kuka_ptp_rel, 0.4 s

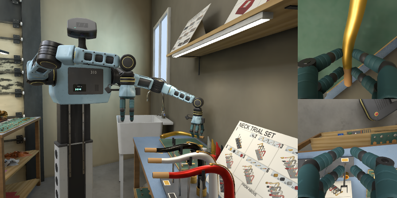R joints 106 4 -105 69 -70 83 94, 509 26 285, 0 0 -100, -84 54 0, 9, tips 19 -13 131, 19 12 131, -19 13 131, -19 -13 131. L joints -23 81 3 61 93 -70 -108, 305 679 82, -1 -2 -100, -24 97 -2, 11, tips 18 14 129, 19 -13 129, -19 -12 129, -19 13 129. Torso joints 825. Base. Camera 1297 -444 427, -80 59 -7, 59 81 1

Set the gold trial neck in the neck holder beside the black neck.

R: PTP_REL {A1 0.13, A2 -0.08, A3 0.08, A4 -0.04, A5 0.07, A6 0.14, A7 0.05}
R: GRIP(8.6)
L: PTP_REL {A1 -13.58, A2 -10.40, A3 33.85, A4 14.62, A5 -14.57, A6 -17.50, A7 4.74}
L: GRIP(0.0)
SET_torso({t1 -1.1})
